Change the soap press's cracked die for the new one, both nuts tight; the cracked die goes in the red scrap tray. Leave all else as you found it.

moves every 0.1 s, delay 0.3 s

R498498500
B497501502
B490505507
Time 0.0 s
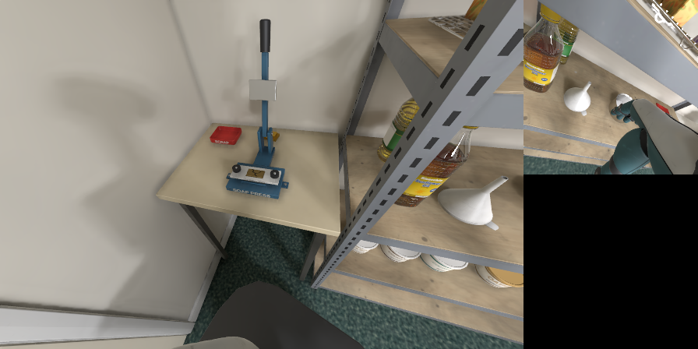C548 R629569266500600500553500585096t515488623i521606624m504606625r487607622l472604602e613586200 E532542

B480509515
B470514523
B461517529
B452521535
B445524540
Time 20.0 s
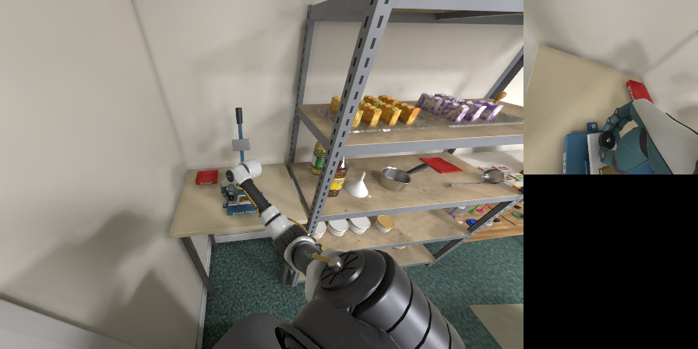C539 R465654395500600501408500540022t515527624i524564625m506564625r490541557l478541551e524622318 E456538

R500498500500467500500t498514496i499492497r500502499
R500497499500473500500t498511497i499492498r500501500
R500497499499488500500t499505499i499497499m500498499
R500497499499506499500t500499500i499500500m500501500r500499500
R501497499500523499500t500497500i500503500m500503500r500499500
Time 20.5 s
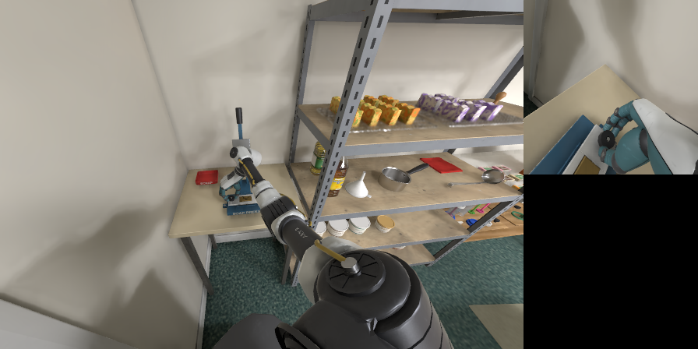C539 R465655395499600501405500468021t516528624i524565625m506563625r490542556l478542551e512605331 E456538

R501497497500533500500t500495500i500504500m500506500
R501497496500537500500t500495500i500506500m500507500r500500503l500498503
R500497497500542500500t500498500r500499504l500499503
R499498498500547500500i500502499r500499507l501498506
R498499498500552501500i500500499l501499503
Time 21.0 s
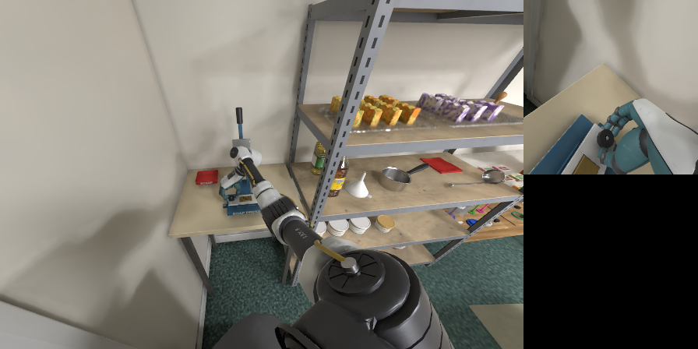C539 R465654395500600500402500482028t515524624i524568626m506566625r490542556l478542551e516609328 E456538

R499498498500554501500i500499500
R499498498500556500500r500500502l500500502
R499498499500558500500r500500502
R499499499499558499500r500500502
R499499499499558499500l500500502
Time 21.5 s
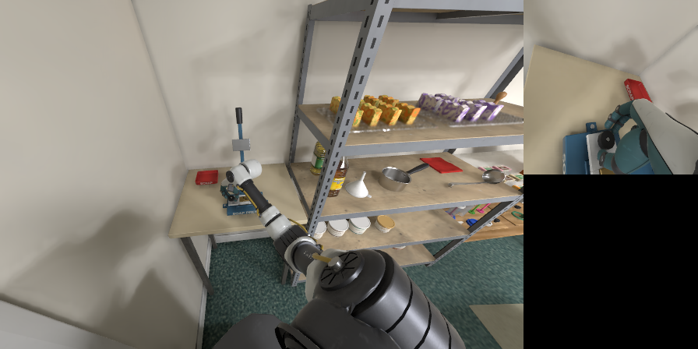C539 R465654395500600500419500559034t515522624i524572625m506571625r490540563l479540556e523625314 E456538

R499498499500558499500
R500499499500559499500l501500501
R500498499500558499500t500504500i500495500m501496500
R499498498499557499500
R499497498499554499500t500504500i500495500m500496500
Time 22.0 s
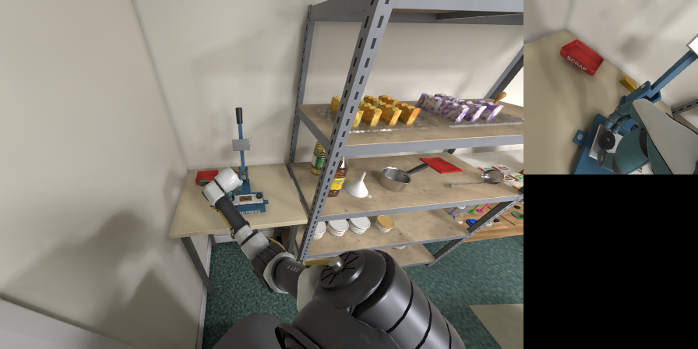C539 R465654395499600500505500600034t515522624i524571625m506571625r490540566l478539559e505628305 E456538

R500497498499547499500t500498500i500495500m500496500
R501497498500531499500i500495500m500496500
R500498498500505499500t500499500i500499500m499500500
R500498497500480500500t500507499i499498499m500498499
R500498497500461500500t501513497i499496498m500495498r500500497l500500497
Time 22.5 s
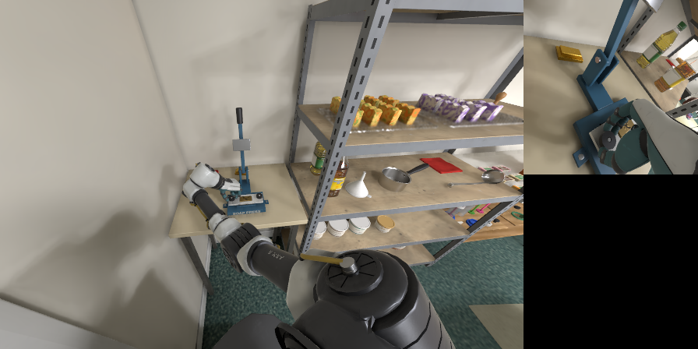C539 R465654395499600500583501556025t515526624i524565625m506567625r490540566l479540559e487612312 E456538

R500498498500451500500t501516496i499493497m500493497
R500498499500445500500t500513497i499492498r500500497
R500498499500442500500i499492498m500493498r500500497l501500498
R501498499501442500500l501501498
R501498499501442501500t499513497m500494498r500500497l501501498
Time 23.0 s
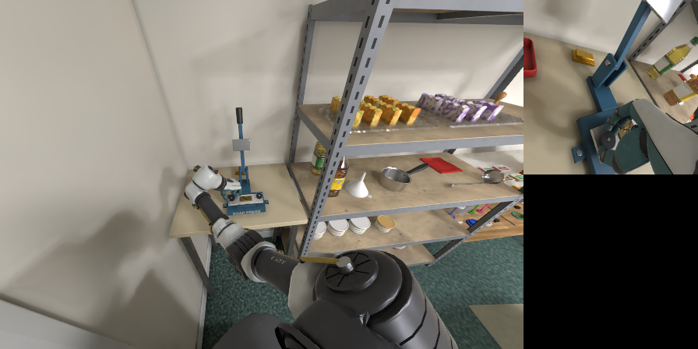C539 R465654395499600500560501580021t517528623i524564625m506566625r490540563l479540557e493620307 E456538

R500498499501441501500r500500497l500500498
R500498499500441500500
R500498499500441500500t498513496r500501497l500500498
R500498500500442501500
R501498500500444501500
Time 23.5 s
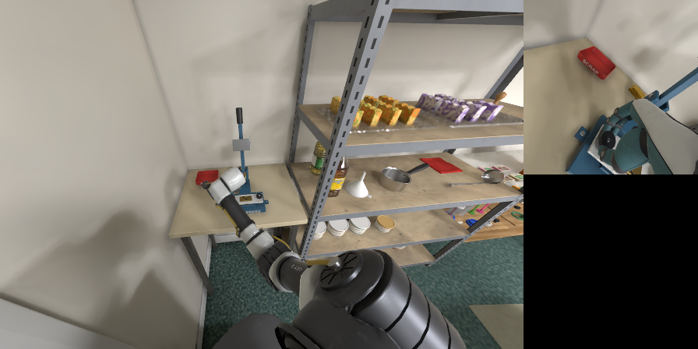C539 R465654395500600500466500594021t517528624i524563625m506565625r490540559l479540554e514629307 E456538

R501498500500446501500r499501499l500501499
R500498500500451501500
R500498501500455501500
R500498501500459501500r500502499
R500497500500466501500
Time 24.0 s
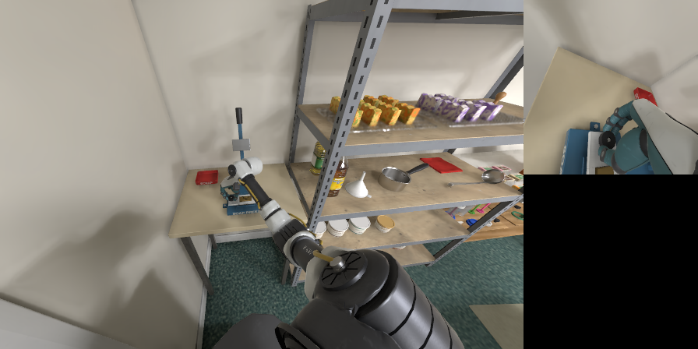C539 R465654395501600500403501525021t517528624i524563625m506565625r490541557l479541552e523619321 E456538

R500497500500472500500
R500497500500481500500
hold
R500497499500498500500t496513496
hold
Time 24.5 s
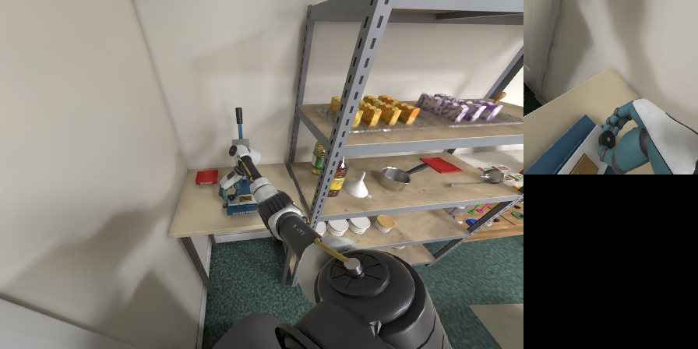C539 R465654395500600500408500461021t517528624i524563625m506565625r490543556l478541551e510602332 E456538

hold
R499498500500508500500t498508498i499495499m500496499
R499497500500517500500t500502500i500499500m500499500
R500497500500527500500t500499500i500502500m500501500
R500498500500533500500t500497500i500504500m500503500
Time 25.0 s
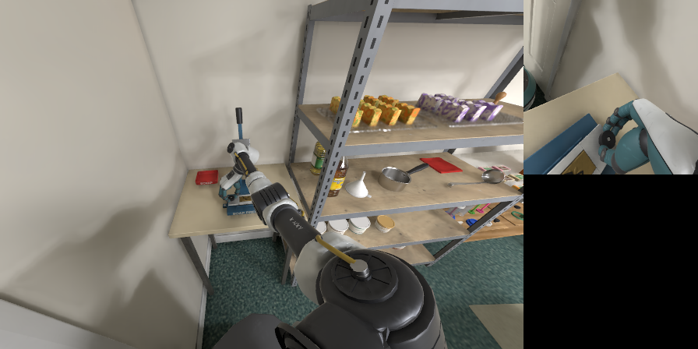C539 R465654395500600500411500453021t517529624i524564625m506565625r490543556l478541551e507597334 E456538

R500498499500538501500t500496500i500504500m500504500
R500498498500543501500m500503500
R500498497500549500500t500499500i500503500m500502500r500499502l500499502
R499498497500553500500t499499500i499503500m500501500r500498504
R499498498500554500500m500501500r500497505l501498505
